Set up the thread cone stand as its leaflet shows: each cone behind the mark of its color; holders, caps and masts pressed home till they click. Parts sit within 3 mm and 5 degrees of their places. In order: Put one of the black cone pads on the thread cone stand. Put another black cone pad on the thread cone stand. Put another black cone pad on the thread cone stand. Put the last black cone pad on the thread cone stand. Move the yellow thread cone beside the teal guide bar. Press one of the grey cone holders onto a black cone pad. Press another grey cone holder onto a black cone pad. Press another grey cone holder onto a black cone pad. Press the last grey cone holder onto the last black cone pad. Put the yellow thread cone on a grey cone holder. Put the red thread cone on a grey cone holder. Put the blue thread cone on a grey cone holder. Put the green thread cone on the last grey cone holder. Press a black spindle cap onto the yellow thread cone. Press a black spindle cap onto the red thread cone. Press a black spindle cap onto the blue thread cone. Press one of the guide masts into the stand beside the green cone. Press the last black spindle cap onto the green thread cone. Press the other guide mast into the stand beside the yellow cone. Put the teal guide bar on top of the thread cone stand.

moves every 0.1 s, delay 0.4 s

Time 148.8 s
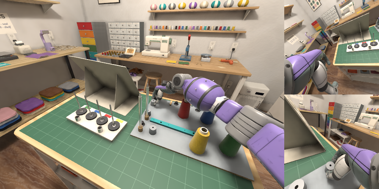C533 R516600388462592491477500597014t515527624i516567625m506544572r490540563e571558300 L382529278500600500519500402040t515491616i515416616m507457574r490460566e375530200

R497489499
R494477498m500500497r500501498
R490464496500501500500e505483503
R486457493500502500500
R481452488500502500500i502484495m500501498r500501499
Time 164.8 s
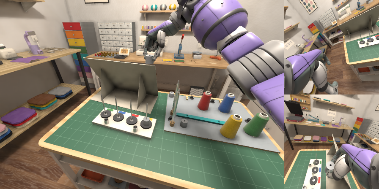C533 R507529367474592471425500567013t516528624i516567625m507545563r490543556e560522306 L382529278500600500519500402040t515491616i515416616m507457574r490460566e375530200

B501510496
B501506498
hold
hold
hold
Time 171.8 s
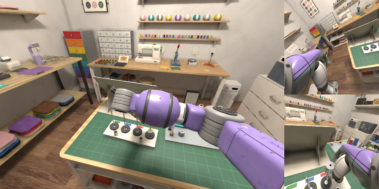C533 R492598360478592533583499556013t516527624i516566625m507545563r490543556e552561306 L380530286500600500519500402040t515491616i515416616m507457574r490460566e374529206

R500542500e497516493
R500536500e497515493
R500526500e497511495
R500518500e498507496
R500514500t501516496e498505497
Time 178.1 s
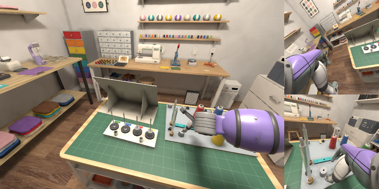C533 R558619352475592530578500563029t515517624i515577625m506544574r490541566e607551279 L380530286500600500519500402040t515491616i515416616m507457574r490460566e374529206

hold
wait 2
R496506504
R493512507
R493517508
R496518505t500503500i499498500
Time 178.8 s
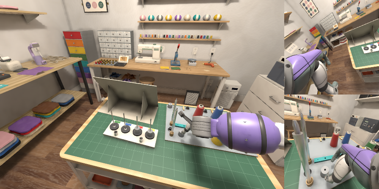C533 R558623354475592530578500563029t515517624i515577625m506544574r490541566e606552280 L380530286500600500519500402040t515491616i515416616m507457574r490460566e374529206

R498516502t500509500i499493500
R499512501t500512500i500489500
R501507500t500502500i500499500
Rt501506499i501494499m500500499r500500499
R500501500t500503499i500497499m499500500r500500501
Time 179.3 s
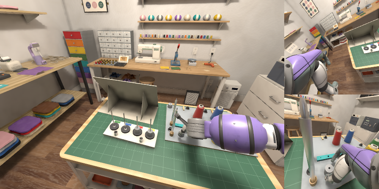C533 R556630357475592530578501563026t515518624i515575625m506544574r490541566e602556284 L380530286500600500519500402040t515491616i515416616m507457574r490460566e374529206

Rt501509498i501490498m500500498r500500498
Rt501515496i502485496m500500497r500500497
Rt501515496i502484496m500500497
Rt501515496m500500497r500500497
Rm500500497r500500497
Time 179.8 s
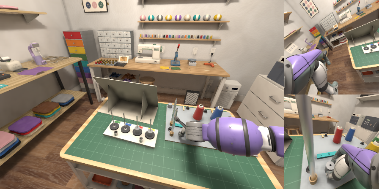C533 R556633357475592530578501563014t515527624i515568625m506544574r490540566e601557284 L380530286500600500519500402040t515491616i515416616m507457574r490460566e374529206

R500498500t501516496m500500497
R502490498m500500497r500501497
R504479496
R505467494m500500497r500501497
R504458492e514480491
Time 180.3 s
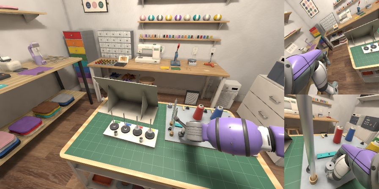C533 R556632357475592530578500563013t515527624i515566625m506544569r490541560e601557284 L380530286500600500519500402040t515491616i515416616m507457574r490460566e374529206

R503453491e513478491
R502449491500501500500t502515496m500501498r500501499e512479491
R499448492
R495447493
R489449494499501500500
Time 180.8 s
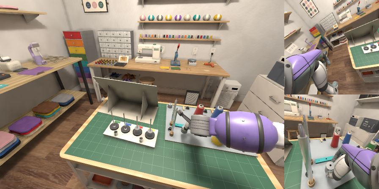C533 R557619355475592530578500563013t515528624i515567625m506544565r490542557e606551280 L380530286500600500519500402040t515491616i515416616m507457574r490460566e374529206

R483451495
R475457498500501500500e487488518
R468464501500501500500e480488525
R460474504
R455483507500501500500
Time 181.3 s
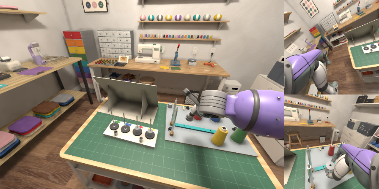C533 R556592350476592531579500562013t515528624i515567625m506545563r490543556e610542278 L380530286500600500519500402040t515491616i515416616m507457574r490460566e374529206

R450493509500502500500
R448500510e455500533
R449506510500501499500
R449509511500501500500
R448511512500501500500
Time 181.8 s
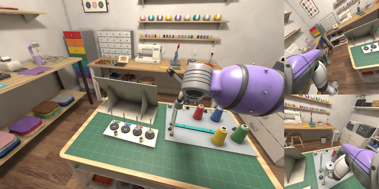C533 R535575352476592531580500560013t515528624i515567625m506545563r490543556e593538295 L380530286500600500519500402040t515491616i515416616m507457574r490460566e374529206

R449511512500501500500e449504517
R448512511e449503513
R450512511501501501500e449504509
R450515511e448507505
R452517511500501500500e449508501
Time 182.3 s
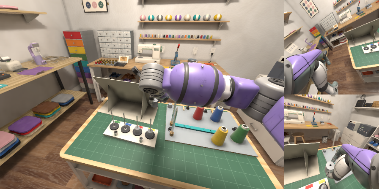C533 R508578358478592531582500558013t515528624i515567625m506545563r490543556e567540308 L380530286500600500519500402040t515491616i515416616m507457574r490460566e374529206

R458520509e455509498
R468521507e465509496
R480520505501500501500
R491517503
R498511501
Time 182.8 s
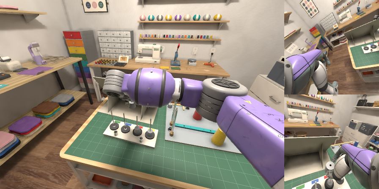C533 R484585363478592531583501556013t515528624i515567625m506545563r490543556e545542310 L380530286500600500519500402040t515491616i515416616m507457574r490460566e374529206

hold
hold
hold
hold
R500505499
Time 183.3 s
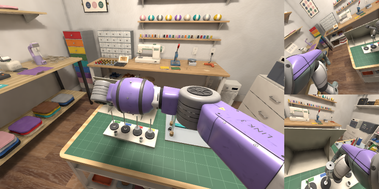C533 R474594365478592532583501556013t515528624i515567625m506545563r490543556e534547309 L380530286500600500519500402040t515491616i515416616m507457574r490460566e374529206

R500509499501500499500
R500511499
R500510500
R500514500
R500519500
R500529500
R500536500e495516495
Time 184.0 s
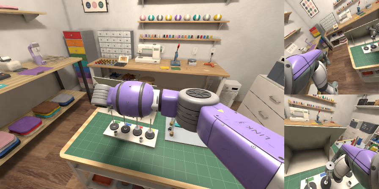C533 R474598365479592533583499556013t515528624i515567625m506545563r490543556e533549308 L380530286500600500519500402040t515491616i515416616m507457574r490460566e374529206

R500541500t500515496e494517494
R500541500e493518493
R500534500
R500526500
R500517499
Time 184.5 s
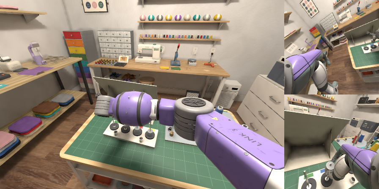C533 R474612365479592533583499556013t515527624i515567625m506545563r490543556e531557306 L380530286500600500519500402040t515491616i515416616m507457574r490460566e374529206

R501515499
R501513500
R501514500
R500512500
R500507500
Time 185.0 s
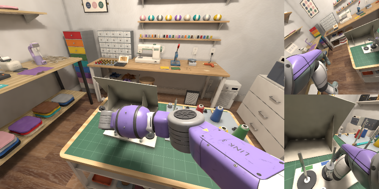C533 R474626365478592533583499556013t515528624i515567625m506545563r490543556e528563304 L380530286500600500519500402040t515491616i515416616m507457574r490460566e374529206

hold
hold
R500502500
R501498500
R500498500
